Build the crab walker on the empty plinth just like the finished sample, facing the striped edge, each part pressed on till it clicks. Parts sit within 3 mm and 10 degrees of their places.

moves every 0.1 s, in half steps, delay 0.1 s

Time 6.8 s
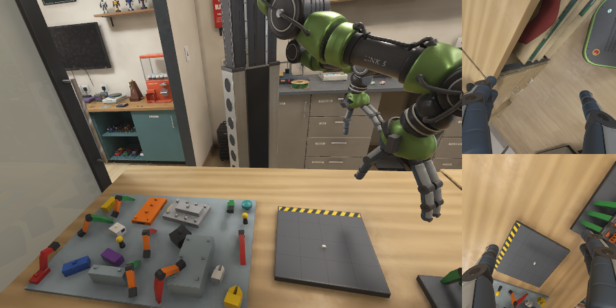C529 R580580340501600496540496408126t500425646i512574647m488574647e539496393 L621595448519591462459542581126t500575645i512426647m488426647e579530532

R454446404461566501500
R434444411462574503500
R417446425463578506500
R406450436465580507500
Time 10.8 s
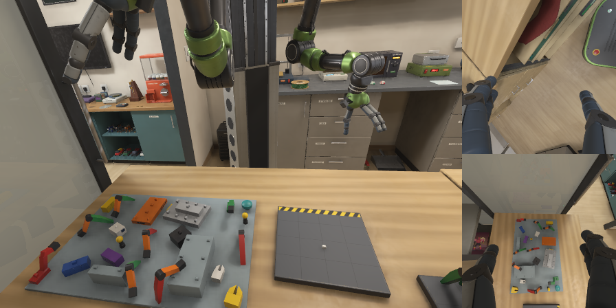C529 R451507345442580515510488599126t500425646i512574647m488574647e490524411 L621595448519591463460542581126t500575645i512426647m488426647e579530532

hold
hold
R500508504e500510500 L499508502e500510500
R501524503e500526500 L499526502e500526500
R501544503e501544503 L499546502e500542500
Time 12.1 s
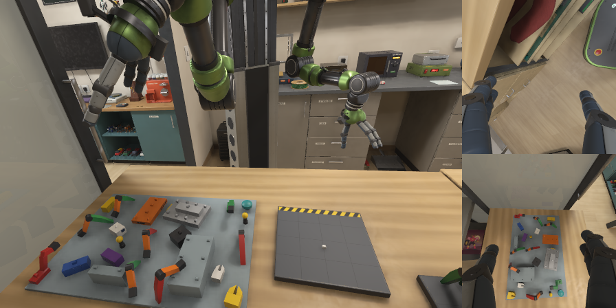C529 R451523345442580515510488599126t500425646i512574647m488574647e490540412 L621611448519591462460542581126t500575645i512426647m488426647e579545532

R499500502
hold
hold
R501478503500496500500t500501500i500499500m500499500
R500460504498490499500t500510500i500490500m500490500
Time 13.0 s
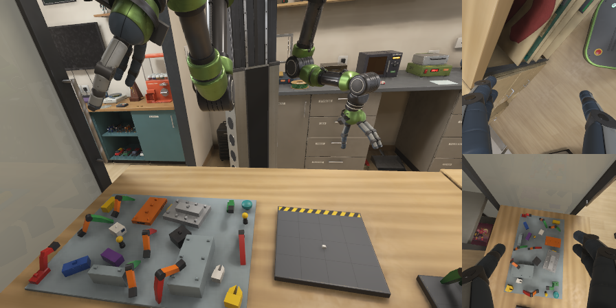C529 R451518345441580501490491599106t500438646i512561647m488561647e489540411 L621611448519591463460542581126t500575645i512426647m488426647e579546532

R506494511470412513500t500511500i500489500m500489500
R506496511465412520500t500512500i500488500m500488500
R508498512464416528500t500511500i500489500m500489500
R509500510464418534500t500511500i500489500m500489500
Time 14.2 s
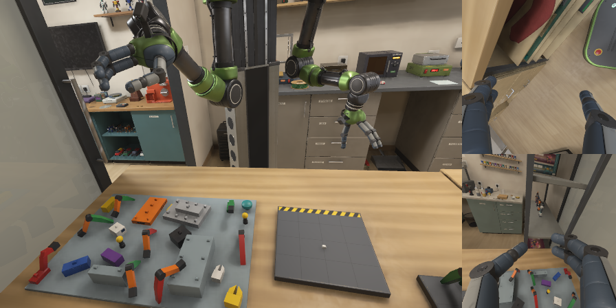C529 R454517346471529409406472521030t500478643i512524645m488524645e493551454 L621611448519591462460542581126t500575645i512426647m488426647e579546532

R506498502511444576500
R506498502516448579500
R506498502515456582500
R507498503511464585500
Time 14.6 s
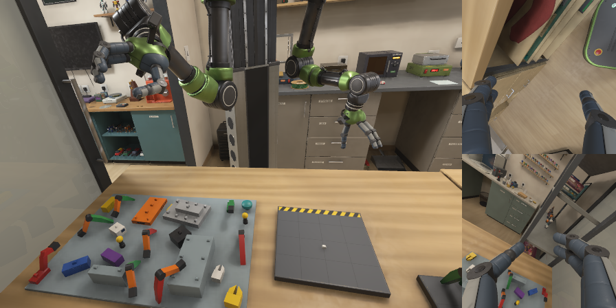C529 R455516346488525404424436493046t500468645i512531647m488531647e488551448 L621611448519591462460542581126t500575645i512426647m488426647e579546532

R509498504506468587500
R509498504505472591500
R507498503505472591500
R507498503509472591500
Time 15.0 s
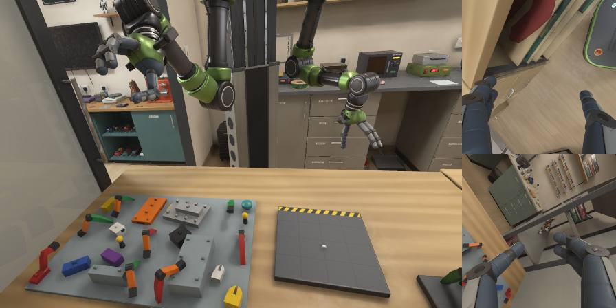C529 R456516346494524403465409480046t500468645i512531647m488531647e486550444 L621611448519591463460542581126t500575645i512426647m488426647e579546532

R507500503514472591500
R506498502516472590500
R506498501521470589500
R506498502526470587500
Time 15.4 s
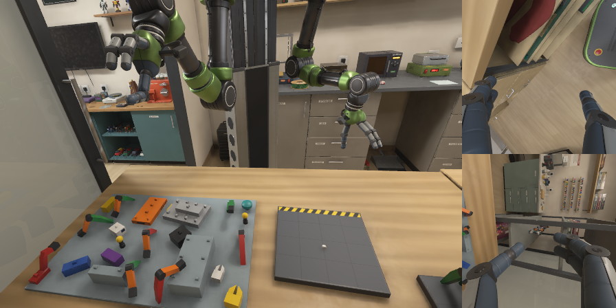C529 R457517346496528404515405471046t500468645i512531647m488531647e488550443 L621611448519591462460542581126t500575645i512426647m488426647e579546532

R506498502531470585500
R506500502536470583500
R508502501542470581500
R509506499548470577500
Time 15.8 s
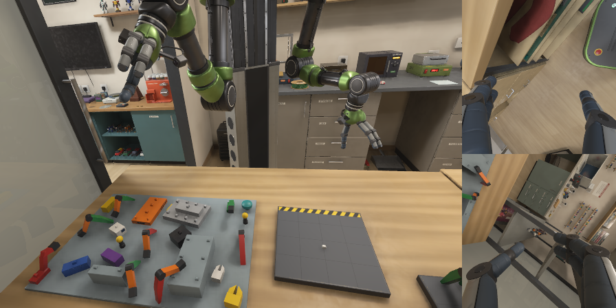C529 R458517346496542409560429464046t500468645i512531647m488531647e488550439 L621611448519591462460542581126t500575645i512426647m488426647e579546532

R511512500551468574500
R511516500552466572500
R510524502546462572500
R508528501537456572500
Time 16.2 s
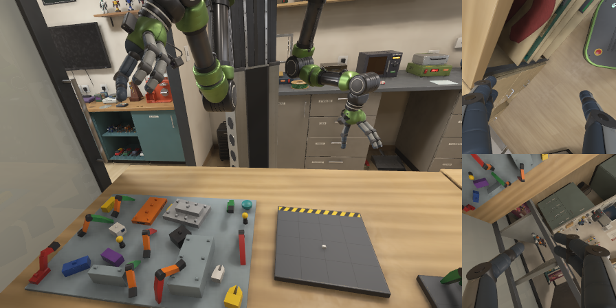C529 R460520345490562423588470464046t500468645i512531647m488531647e490549433 L621611448519591463460542581126t500575645i512426647m488426647e579546532

R507538503533450571500
R507544503535444567500
R507552503543440557500
R507562499551438548500
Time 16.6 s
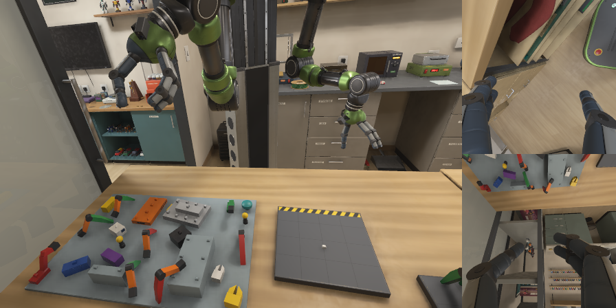C529 R461526346484572433599510488046t500468645i512531647m488531647e493550439 L621611448519591462460542581126t500575645i512426647m488426647e579546532

R505572498559438536500
R502580496563440525500
R502590496567440516500
R502600496569442506500
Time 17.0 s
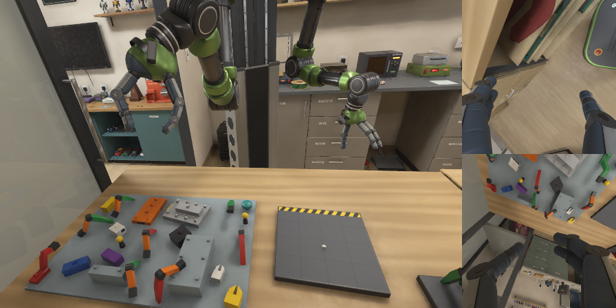C529 R462538345488588454593527527046t500468645i512531647m488531647e493550441 L621611448519591462460542581126t500575645i512426647m488426647e579546532

R502616496568446499500
R502630496564450493500
R501646498551456492500
R500658500539464490500
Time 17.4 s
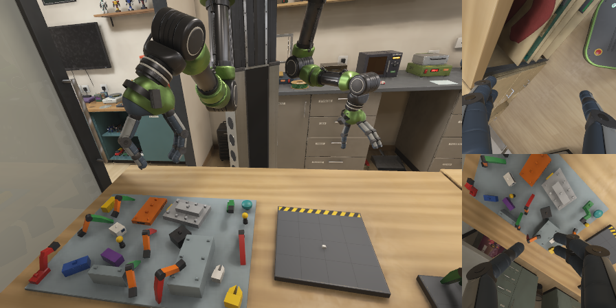C529 R462557345497599487580510560046t500468645i512531647m488531647e491549435 L621611448519591462460542581126t500575645i512426647m488426647e579546532

R501668503525472493500
R500670504515482496500
R502652505506488496500
R503626503
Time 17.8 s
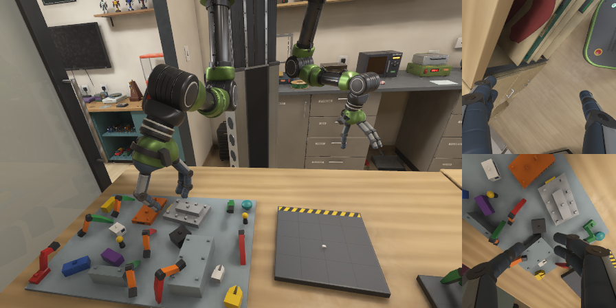C529 R462583345502600502570497572046t500468645i512531647m488531647e491550437 L621611448519591462460542581126t500575645i512426647m488426647e579546532

R501590503
R501562503
R501536503
R501520503
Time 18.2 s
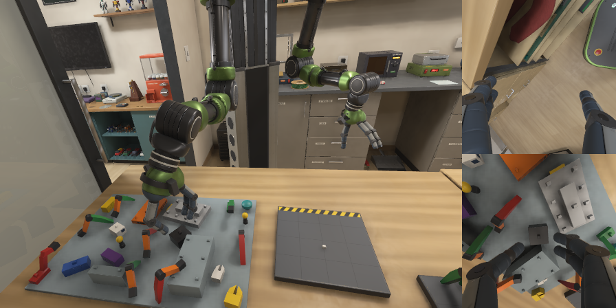C529 R463598345503600503569496573046t500468645i512531647m488531647e491550440 L621611448519591463460542581126t500575645i512426647m488426647e579546532

hold
hold
R499500502
hold
hold
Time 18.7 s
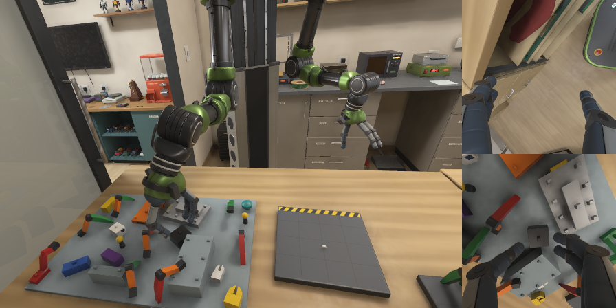C529 R463600345503600502569497573046t500468645i512531647m488531647e491550441 L621611448519591463460542581126t500575645i512426647m488426647e579546532

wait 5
R501512503502500501500
R501528503
R501540503
R501542503t500504500i500496500m500496500
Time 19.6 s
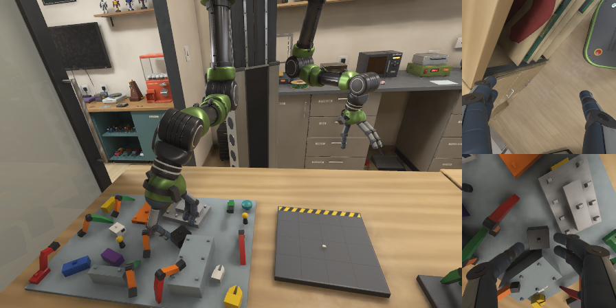C529 R463602345502600503569496573046t500468645i512531647m488531647e491550441 L621611448519591463460542581126t500575645i512426647m488426647e579546532

R501536503i500495500m500495500
R501528503t500504500i500495500m500495500
R499518502t500504500i500495500m500495500
Rt500504500i500495500m500495500
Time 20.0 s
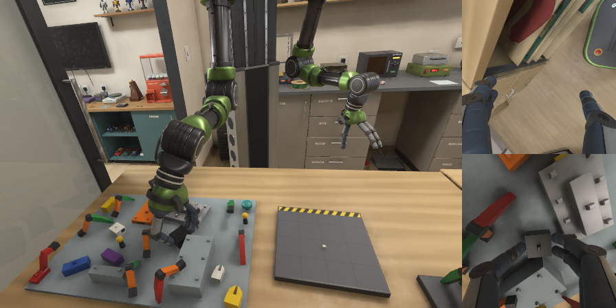C529 R463608345502600503569496573039t500471645i512527647m488527647e491550441 L621611448519591463460542581126t500575645i512426647m488426647e579546532

Rt500506499i500495499m500495499
Rt500520493i500485495m500485495
Rt500532485i500475490m500475490
Rt500534483i500472489m500472489
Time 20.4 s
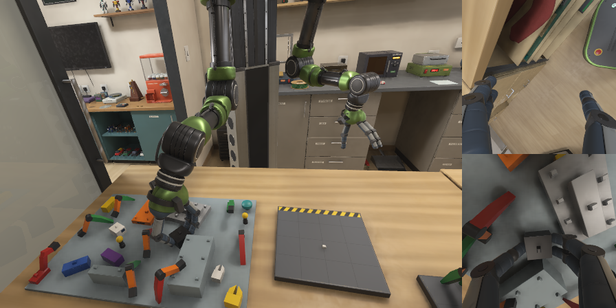C529 R463608345502600503569496573034t500474645i512525646m488525646e491550441 L621611448519591462460542581126t500575645i512426647m488426647e579546532

Rt500534484i500471489m500472489
R501498503m500471489
R501494503
R501486503
R499474502
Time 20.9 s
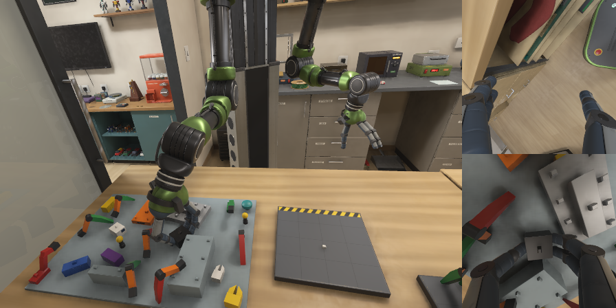C529 R463608345502600503569496573033t500475644i512525646m488525646e491550441 L621611448519591463460542581126t500575645i512426647m488426647e579546532

R499464502
R499468502
hold
hold
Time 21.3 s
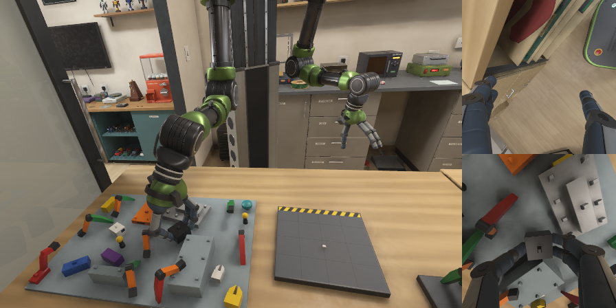C529 R463604345502600503569496573033t500475644i512525646m488525646e491550441 L621611448519591463460542581126t500575645i512426647m488426647e579546532

hold
hold
R504474502
R515452500500498500500
R555434493500490500500
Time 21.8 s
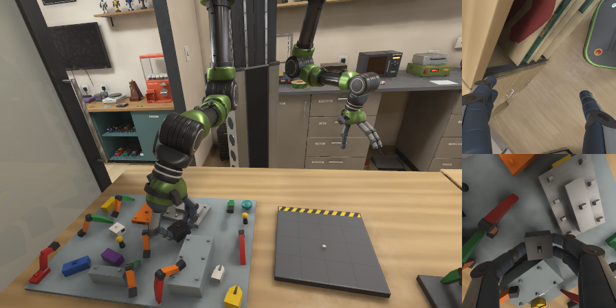C529 R463603345502600503569496573033t500475644i512525646m488525646e491550441 L621611448519591463460542581126t500575645i512426647m488426647e579546532

R599436488500480500500
R636450482500474500500
R656466480500470500500
R665480479501468498500
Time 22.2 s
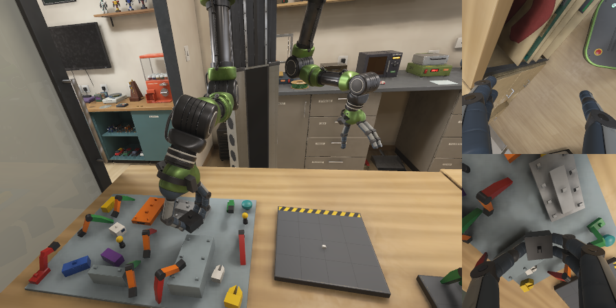C529 R475594343502600503563497578033t500475644i512525646m488525646e493550440 L621611448519591463460542581126t500575645i512426647m488426647e579546532

R668490478501468498500
R670496479503468499500
R670498479501468498500
R670500479501468498500
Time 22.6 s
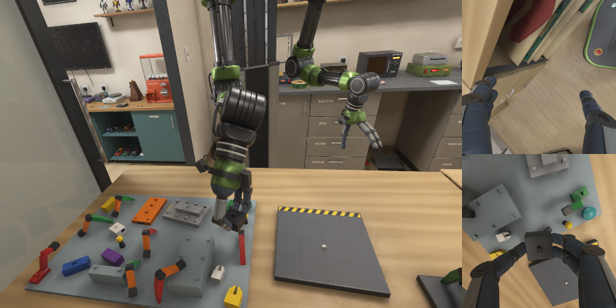C529 R501591339501600504548496587033t500475644i512525646m488525646e497550437 L621611448519591463460542581126t500575645i512426647m488426647e579546532

R671504477501468498500
R668512478501468498500
R662522478501468498500
R629538483501474498500
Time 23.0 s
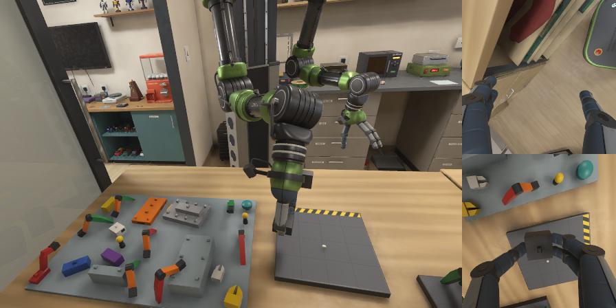C529 R527592335500600505532495594033t500475644i512525646m488525646e504547430 L621611448519591463460542581126t500575645i512426647m488426647e579546532

R592552489501482498500
R550554495
R522546499499496497500
R508532501
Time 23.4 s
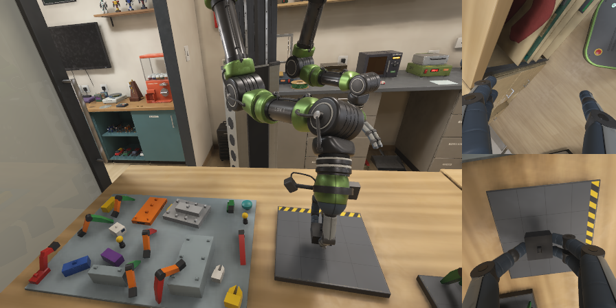C529 R545599333499600506521494598033t500475644i512525646m488525646e510545424 L621611448519591463460542581126t500575645i512426647m488426647e579546532

R501520503
R499510502
hold
hold
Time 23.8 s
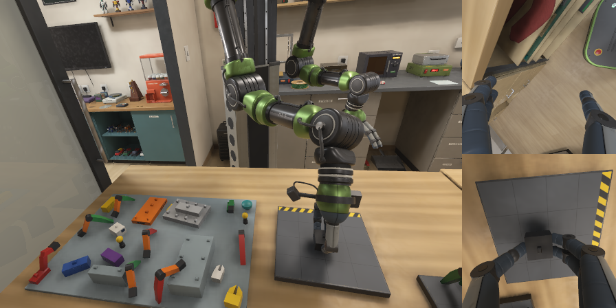C529 R546604333500600505520495598033t500475644i512525646m488525646e510545424 L621611448519591462460542581126t500575645i512426647m488426647e579546532

hold
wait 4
R501500503
R502502501502500501500
R502504501
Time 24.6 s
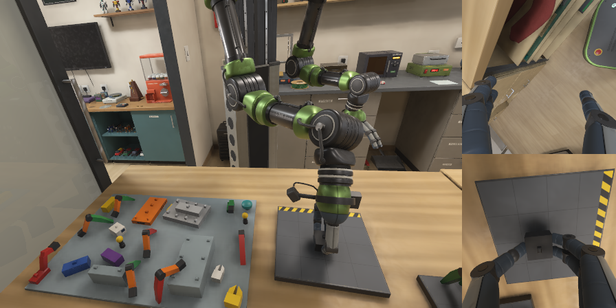C529 R546604332500600505521495598033t500475644i512525646m488525646e510545424 L621611448519591462460542581126t500575645i512426647m488426647e579546532

R502506501
R502508501
R501508503
R499506502
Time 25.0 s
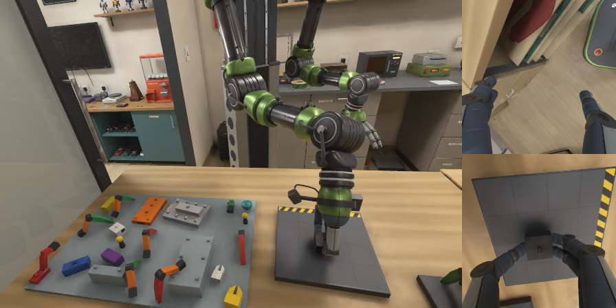C529 R546605332500600506521494598033t500475644i512525646m488525646e510544423 L621611448519591462460542581126t500575645i512426647m488426647e579546532

R499506502t500532485i500470488m500471488
hold
hold
hold
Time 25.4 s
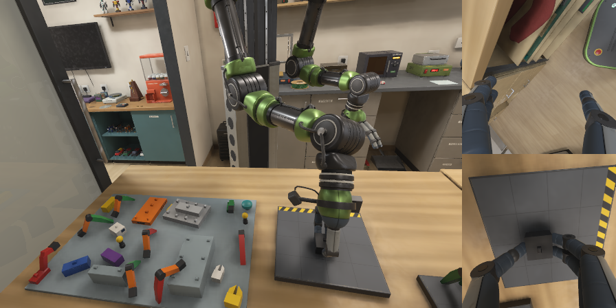C529 R546606332500600506521494598033t500475644i512525646m488525646e511544423 L621611448519591463459542581126t500575645i512426647m488426647e579546532

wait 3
R498498499
hold
hold
R497508501
R497518501
R497524501
R497528501
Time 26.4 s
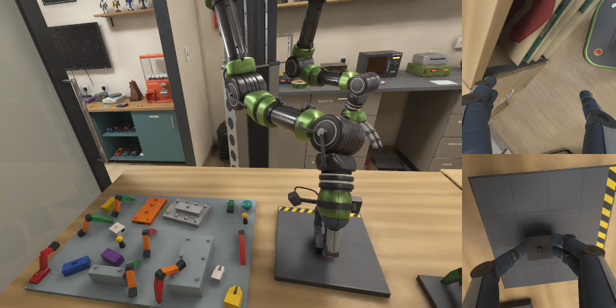C529 R546606332500600506520494598033t500475644i512525646m488525646e511544423 L621611448519591462459542581126t500575645i512426647m488426647e579546532

R497530501500500500500
R497526501t500532484i500471489m500471489
R497514501
R497502501
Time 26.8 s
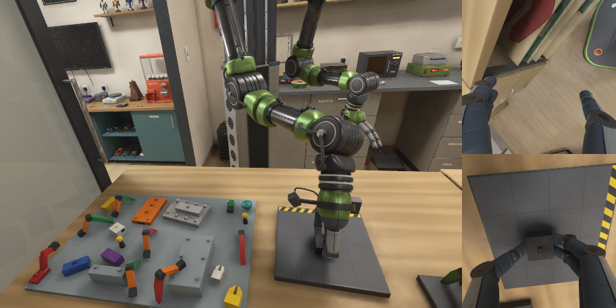C529 R546607332500600505520495598033t500476643i512526646m488526646e511544423 L621611449519591462460542581126t500575645i512426647m488426647e579546532

R497496501
R497492501
hold
R497492501
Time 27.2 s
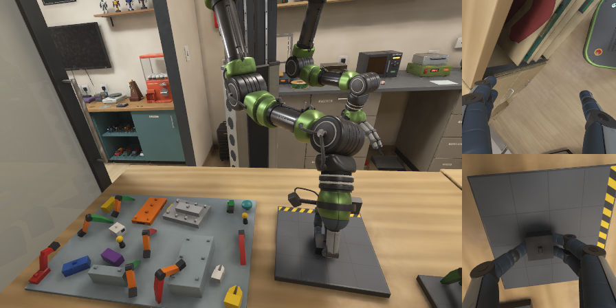C529 R546607332500600506520494598033t500476643i512526646m488526646e511544423 L621611448519591463459542581126t500575645i512426647m488426647e579546532

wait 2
R497496501t500525490i500477493m500477493
R497498501500500500500t500509497i500492498m500492498
Rt500499500i500501500m500501500
Rt500498500i500502500m500502500
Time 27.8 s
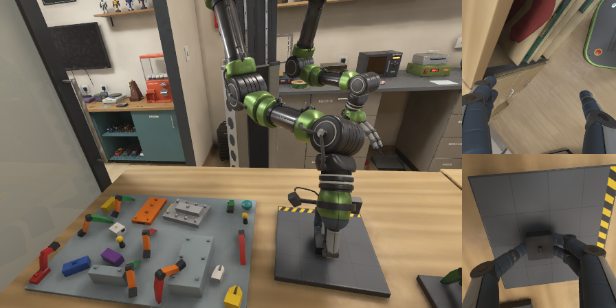C529 R546607332500600506520494598034t500475643i512526646m488526646e510544423 L621611448519591462459542581126t500575645i512426647m488426647e579546532

Rt500497500i500503500m500503500
R497498501
R499492502
R499486502t500501500
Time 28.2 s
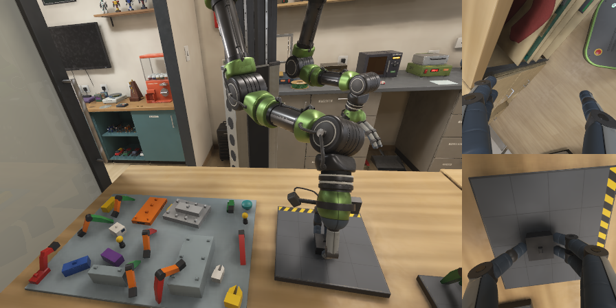C529 R546607332500600506520494598041t500472644i512530647m488530646e510544423 L621611448519591462460542581126t500575645i512426647m488426647e579546532

R501476503t500499501i500501500m500501500
R499462502500502500500t500494501i500504500m500504500
R494424504500512500500t500485502i500513500m500513500
R484392506500526500500t500478501i500520500m500520500
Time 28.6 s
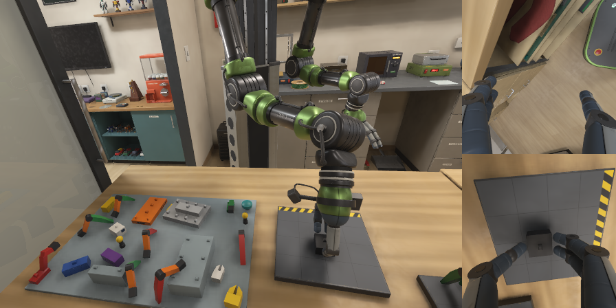C529 R546604332500600506521494598043t500470644i512531647m488531646e510544423 L621611448519591462460542581126t500575645i512426647m488426647e579546532

R470384513498548499500t500473501i500526500m500526500
R456400521496566498500t500473500i500526500m500527500
R450426525493580495500t500479500i500523499m500520500
R446446525486586492500t500485499m500514499
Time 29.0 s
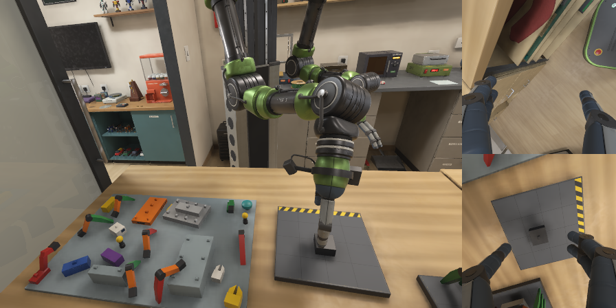C529 R543588333502600505540495592099t500442646i512557647m488557647e510544423 L621611448519591462460542581126t500575645i512426647m488426647e579546532

R447462527478586486500
R447472527469584480500
R450480526465582476500i500501500m500502500
R450484526461578470500
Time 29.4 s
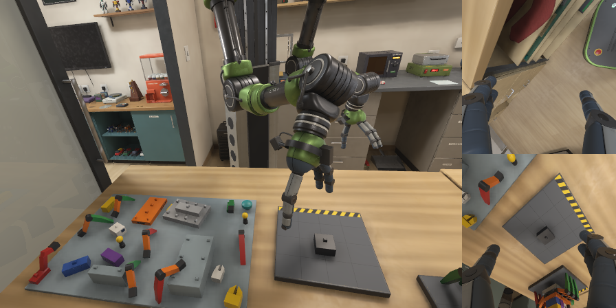C529 R535580337509599492576498565126t500427645i512571646m488571646e507547428 L621611448519591463460542581126t500575645i512426647m488426647e579546532

R450488525460576468500
R450492526461576464500
R450494526464576461500
R450494526468576458500
